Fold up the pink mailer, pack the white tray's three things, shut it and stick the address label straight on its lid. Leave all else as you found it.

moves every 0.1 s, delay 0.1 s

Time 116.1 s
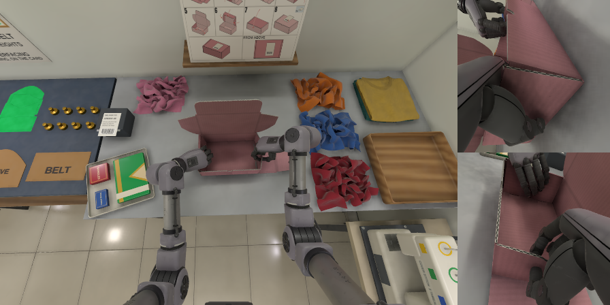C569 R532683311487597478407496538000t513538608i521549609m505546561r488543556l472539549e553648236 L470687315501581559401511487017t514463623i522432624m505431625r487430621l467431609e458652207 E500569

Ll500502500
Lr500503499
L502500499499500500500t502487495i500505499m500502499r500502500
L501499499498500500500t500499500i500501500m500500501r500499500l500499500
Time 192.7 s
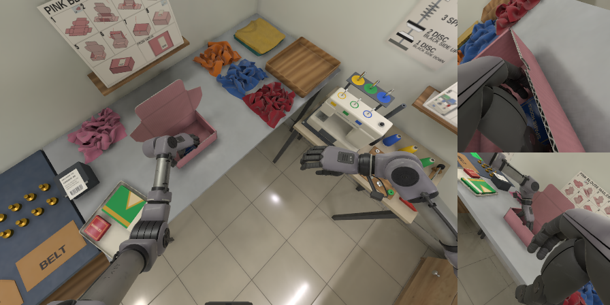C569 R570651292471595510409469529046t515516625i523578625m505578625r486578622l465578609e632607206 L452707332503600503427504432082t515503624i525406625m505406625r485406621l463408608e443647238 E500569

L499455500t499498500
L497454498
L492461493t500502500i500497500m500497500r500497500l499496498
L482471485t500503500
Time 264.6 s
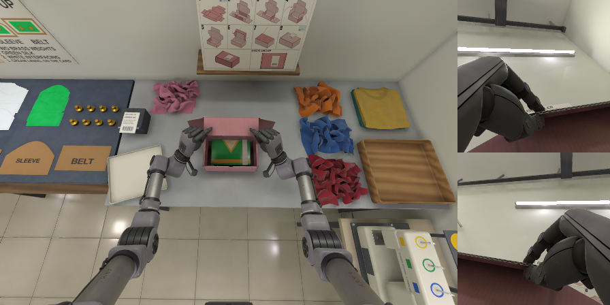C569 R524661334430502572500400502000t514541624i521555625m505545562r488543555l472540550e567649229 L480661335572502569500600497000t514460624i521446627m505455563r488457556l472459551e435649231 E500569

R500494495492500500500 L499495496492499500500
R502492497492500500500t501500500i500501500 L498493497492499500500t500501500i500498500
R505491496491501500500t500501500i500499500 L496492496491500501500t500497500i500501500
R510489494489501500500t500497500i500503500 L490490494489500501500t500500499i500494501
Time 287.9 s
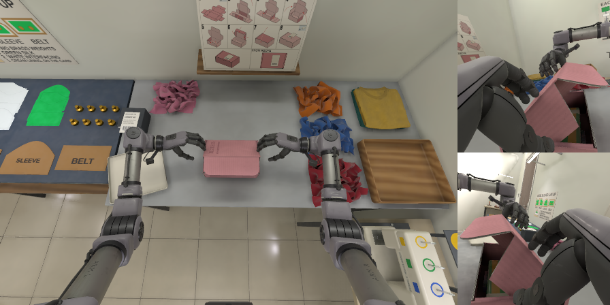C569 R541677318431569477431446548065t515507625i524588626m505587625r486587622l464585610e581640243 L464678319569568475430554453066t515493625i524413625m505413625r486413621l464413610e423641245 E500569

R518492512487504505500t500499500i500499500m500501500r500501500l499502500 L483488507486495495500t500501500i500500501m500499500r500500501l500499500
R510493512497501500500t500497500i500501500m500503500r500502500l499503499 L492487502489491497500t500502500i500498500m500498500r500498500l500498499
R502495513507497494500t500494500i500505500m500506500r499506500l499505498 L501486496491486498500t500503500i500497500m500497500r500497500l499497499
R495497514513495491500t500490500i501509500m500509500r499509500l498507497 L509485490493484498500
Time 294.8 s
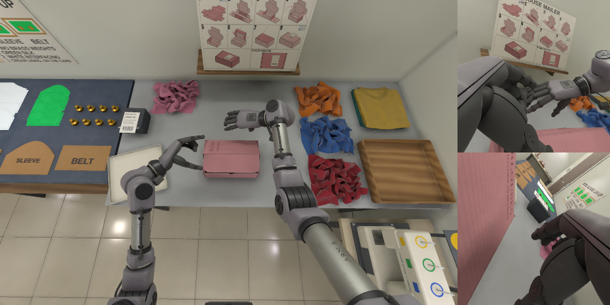C569 R511684349473593525404472499096t515488623i526604625m505607626r484606622l460602603e545631262 L474652307585551513499526403071t515511623i526396625m505454587r489456589l472457594e437653198 E500569

Lr500504478
Lm500501494l499498487
Lr500500497l500500495
hold
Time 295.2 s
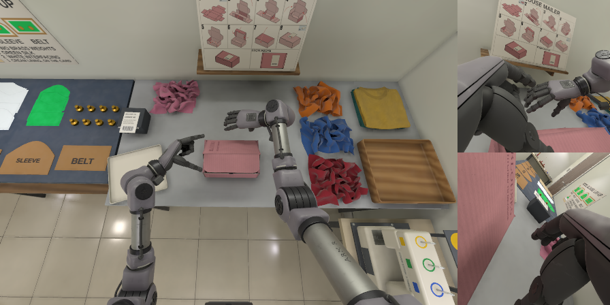C569 R511684349473593525404472499096t515488623i526604625m505607626r484606622l460602603e545631262 L474652307585551513499526403072t515513623i526395625m505456575r489460567l473462561e437653198 E500569

hold
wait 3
R500514497 L506503501t500499500i500504501
R500528494 L512507502t500496501i499508501
R501535492 L516509502501500500500t500493501i499508501
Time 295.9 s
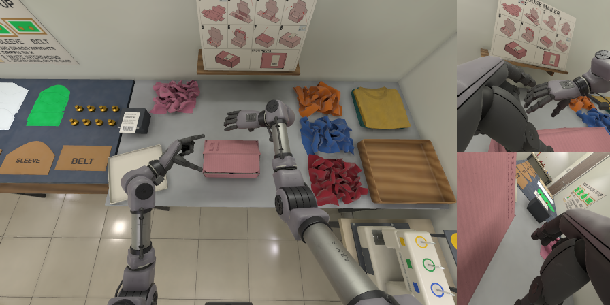C569 R511688348473593525404472499096t515488623i526604625m505607626r484606622l460602603e546632262 L475653308585551513499526403070t515512623i526397625m505456574r489460567l473463560e441653199 E500569

R501532493 L516509503t500491501i500506500
R501520494 L515508503i500505500
R501509495 L515508503t500494500
R500502495 L515509502t500492501i500508501r500499499l500500499
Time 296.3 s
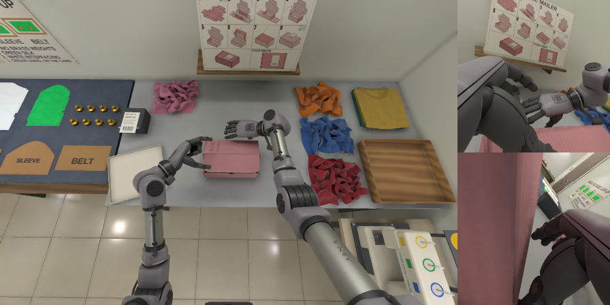C569 R511699345473593525404472499096t515488623i526604625m505607626r484606622l460602603e547632262 L482656309585551513499527404056t516502624i525407626m505456574r489460567l473463560e451653200 E500569

R499502494 L515509502501500500500t500499500i500501500
L515508503t499500500
R500501498 L514508503
L509505502l500500501
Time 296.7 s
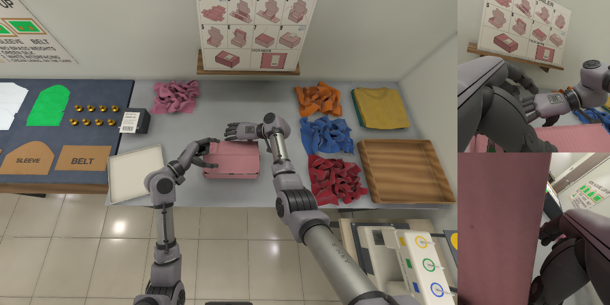C569 R511699344473593525404472499096t515488623i526604625m505607626r484606622l460602603e546633260 L489660310585551514499527404052t515499625i525409626m505456574r489459566l473463559e459652200 E500569

L503502500500501500500
Ri500502499
hold
Ri500503499 L500500500
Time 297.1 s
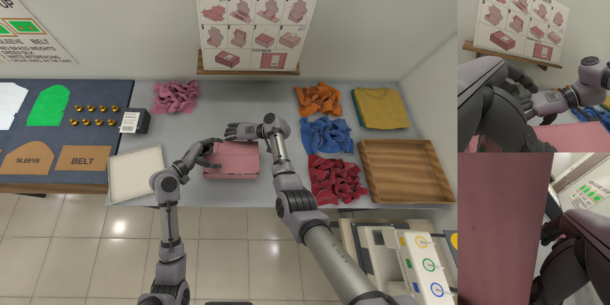C569 R511699344473593525404472499096t515488623i526604625m505607626r484606622l460602603e546633260 L490661310585551513498528404052t515499625i525408626m505456574r489459566l473463560e460652201 E500569

L500503499502499500500
R500500500i500504498 L499506499504499500500
Ri500503499 L500509498504500500500
L500509498504500500500
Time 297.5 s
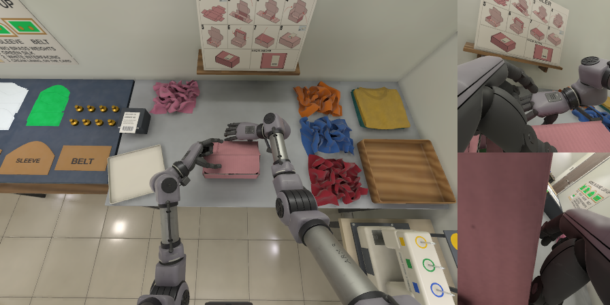C569 R511699344473593525404472499096t515488623i526606624m505607626r484606622l460602603e546633260 L490662310585550516499531405052t515499625i525408626m505456574r489459566l473463560e459652199 E500569

L500509499504500500500
L500507501505500500500
L500506502506500500500l500499500
L500506502507500500500
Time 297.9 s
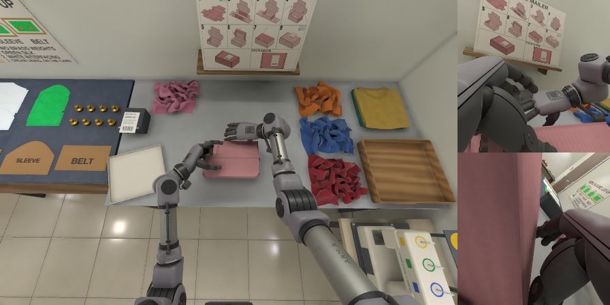C569 R511699344473593525404472499096t515488623i526608624m505607626r484606622l460602603e546633260 L490665310585549519499538407053t515500624i525408626m505456574r489459566l473463560e457652198 E500569

R500500499i500499500 L500506503508500499500
L500507504510500499500
Ri500499500 L500506506512500500500
R500500499 L500506506513500500500
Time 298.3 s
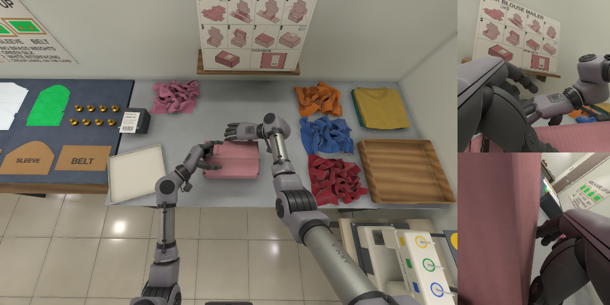C569 R511699343473593525404472500096t515488623i526606624m505607626r484606622l460602603e546633260 L490668312585546525499549413055t516502624i525408626m505456574r489459566l473462560e452653199 E500569

Rt501500500 L500507503512500499500t498496500l500501500
Ri500500501 L500509500512500500500t497496500
L501509498512499500500t496496500
L500508499511499500500t495496500
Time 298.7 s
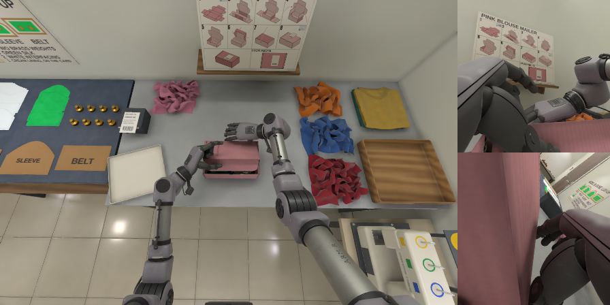C569 R511699343473593525404472500096t515488623i526606624m505607626r484606622l460602603e546634259 L490671313585541532499563423054t518501624i525408626m505456574r489459566l473463560e447653200 E500569

L500506500507500500500
Lt494496501
Lt493496501
hold
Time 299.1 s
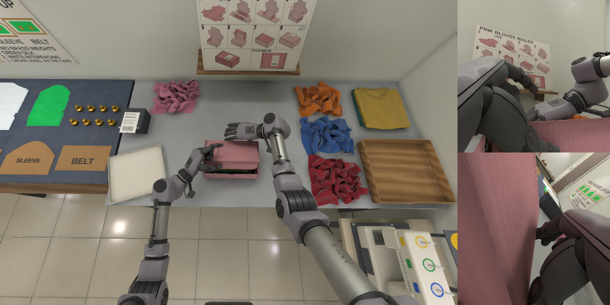C569 R511699343473593525404472500096t515488623i526605625m505607626r484606622l460602603e546633259 L490672312585539535499569427053t518500624i525408626m505456574r489459566l473463560e445653200 E500569

Ri500501500 Lt493497500
Lt493497500
Lt493498499
Ri500502500 Lt493498499
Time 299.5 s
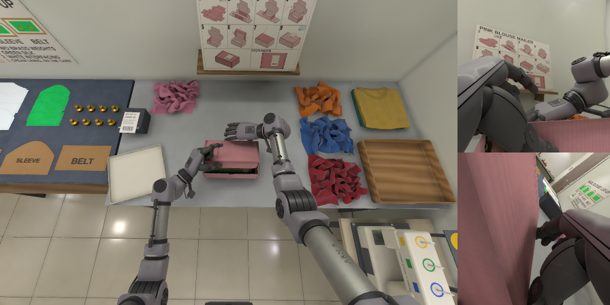C569 R511699343473593525404472500096t515488623i526605625m505607626r484606622l460602603e546634259 L490672312585539535499569427052t516499625i525408626m505456574r489459566l473463560e444653200 E500569

Rt501500499
Lt493498500
L500502501499500500500
Rt500501500 L500507502493500501500
